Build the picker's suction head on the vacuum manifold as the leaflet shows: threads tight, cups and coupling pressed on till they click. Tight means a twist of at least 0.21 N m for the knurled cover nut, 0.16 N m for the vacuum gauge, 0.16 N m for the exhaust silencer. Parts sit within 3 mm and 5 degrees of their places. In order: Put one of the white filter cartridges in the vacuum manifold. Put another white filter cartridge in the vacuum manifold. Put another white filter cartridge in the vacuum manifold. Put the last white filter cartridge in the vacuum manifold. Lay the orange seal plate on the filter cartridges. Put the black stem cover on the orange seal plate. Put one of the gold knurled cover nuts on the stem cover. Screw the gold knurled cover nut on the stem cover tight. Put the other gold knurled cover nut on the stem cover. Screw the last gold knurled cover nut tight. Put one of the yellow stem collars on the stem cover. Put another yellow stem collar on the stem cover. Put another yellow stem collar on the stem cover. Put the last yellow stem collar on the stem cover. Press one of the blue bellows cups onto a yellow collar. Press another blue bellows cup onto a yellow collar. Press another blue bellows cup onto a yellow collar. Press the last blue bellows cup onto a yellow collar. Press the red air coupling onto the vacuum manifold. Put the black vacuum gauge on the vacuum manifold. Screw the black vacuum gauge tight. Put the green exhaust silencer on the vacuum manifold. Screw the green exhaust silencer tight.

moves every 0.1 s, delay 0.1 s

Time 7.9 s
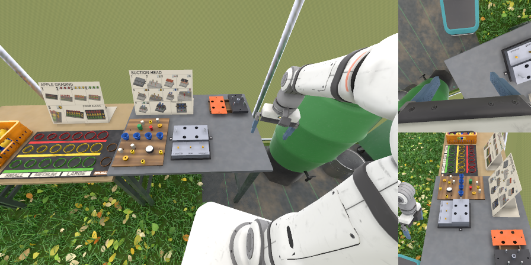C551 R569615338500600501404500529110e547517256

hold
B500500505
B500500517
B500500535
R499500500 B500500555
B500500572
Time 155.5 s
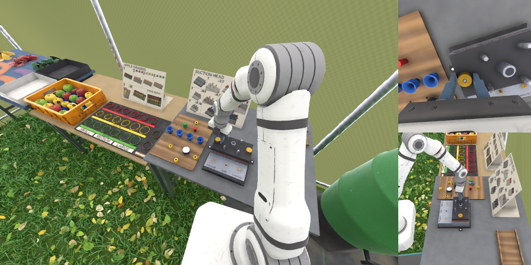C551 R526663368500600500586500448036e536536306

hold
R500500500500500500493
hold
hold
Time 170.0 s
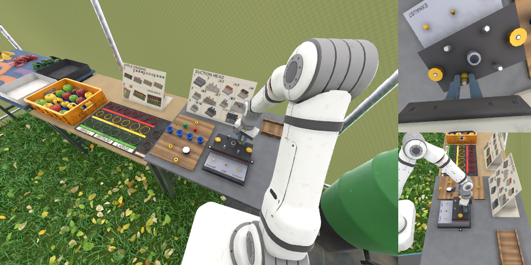C551 R557663364500600500428500570018e551534304

hold
R500501500500500500514
R500501500500500500510
hold
hold
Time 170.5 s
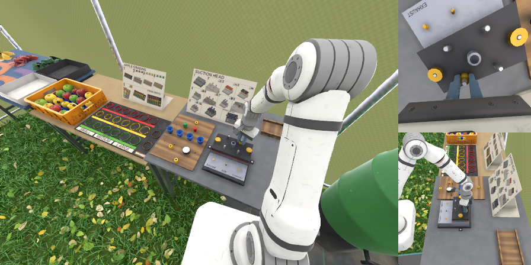C551 R557663364500600501428500570022e551534304

hold
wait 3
R500495500
R499489500
R496480503
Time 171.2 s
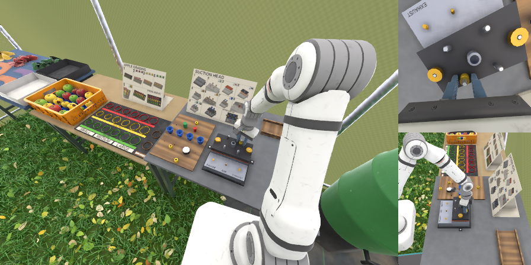C551 R557663364500600501428500570028e551534304

R491476508500499500505
R479477519500497500500
R468484528500496500500
R461492535500494500500
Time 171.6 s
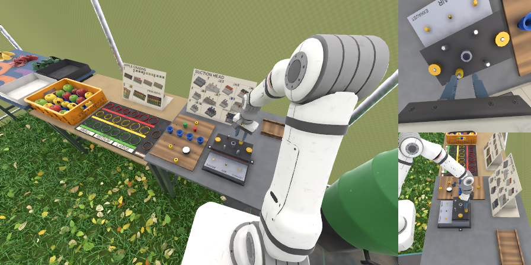C551 R553654368500600501427499568033e548531301

R459498536500493500500
R459502537500493501500
R459504537500493501500
R459507537500492500500
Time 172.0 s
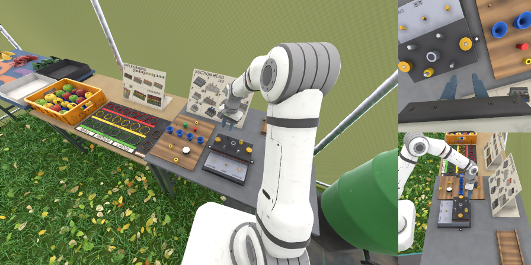C551 R537652382500600500421500561033e541537309

R459509536501492500500
R459511536501492500500
R459512536500493501500
R460515535500493501500
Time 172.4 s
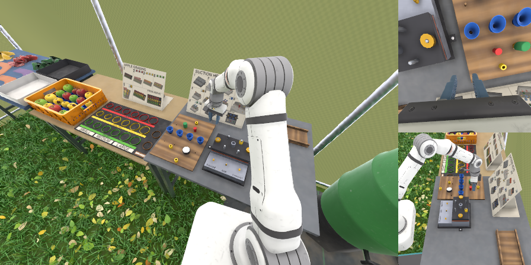C551 R520655398500600501415500552033e533548320

R462516534501493500500
R466517530501494500500
R470517526501495500500
R477517520
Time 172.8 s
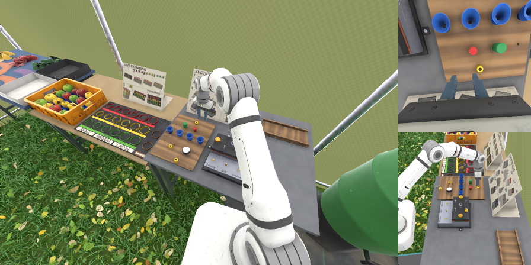C551 R504662412500600500410500544033e524563330

R483515514500498501500
R491512508
R497509504
R499504502501500500500
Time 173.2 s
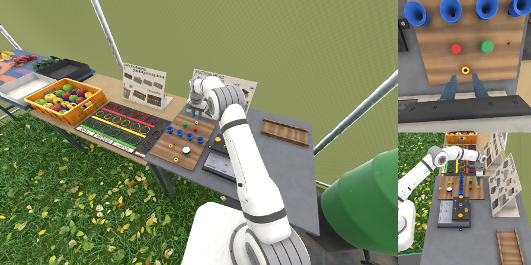C551 R497668418500600500409500541033e520574335

hold
hold
hold
R500503499
R500508499
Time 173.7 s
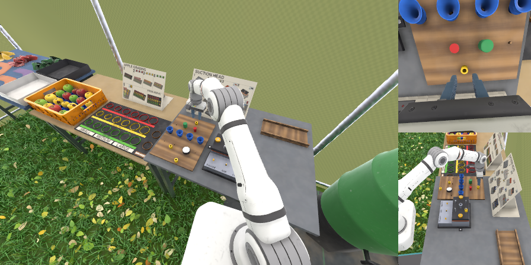C551 R496669419500600501409499541033e520575336

R500516498
R500521498
R499522499
R499519500
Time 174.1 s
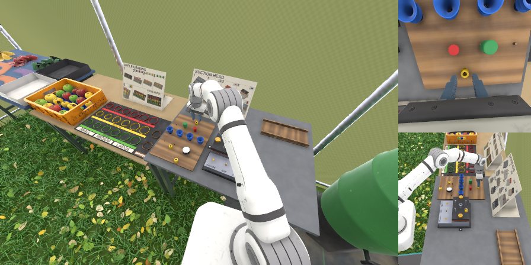C551 R496675418500600501409500541033e520578337

R500514500
R500508500
hold
hold
